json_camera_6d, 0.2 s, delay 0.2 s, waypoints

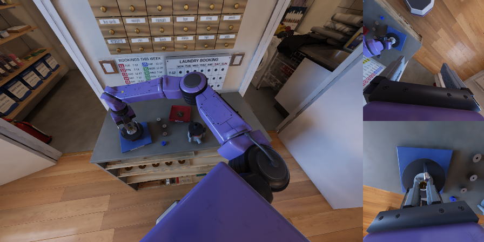R -280 33 661, 0 64 77, 80 -46 38, 19. L -445 -53 233, 0 64 77, -77 49 -41, 94. Base. Head -40 50. Camera 630, 0 -64 -77
{"right": {"position": [-0.280, 0.033, 0.661], "rotation": [-0.600, -0.614, 0.513, 0.800, -0.464, 0.380], "gripper": 0.019}, "left": {"position": [-0.445, -0.053, 0.233], "rotation": [0.642, 0.591, -0.489, -0.767, 0.495, -0.409], "gripper": 0.094}, "base": [0.000, 0.000, 0.000], "head": [-0.697, 0.880]}

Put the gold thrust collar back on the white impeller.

{"right": {"position": [-0.281, 0.032, 0.663], "rotation": [-0.833, -0.424, 0.356, 0.553, -0.643, 0.530], "gripper": 0.000}, "left": {"position": [-0.446, -0.053, 0.233], "rotation": [0.642, 0.591, -0.489, -0.767, 0.495, -0.409], "gripper": 0.094}, "base": [0.000, 0.000, 0.000], "head": [-0.695, 0.880]}
